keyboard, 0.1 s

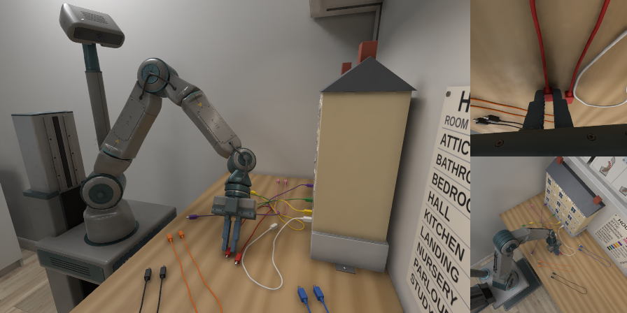R -21 370 501, -16 80 -58, 97 0 -25, 11. Base. Camera 1268, 0 26 96, 100 2 0

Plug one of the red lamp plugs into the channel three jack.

> d1 r5 w1 x11
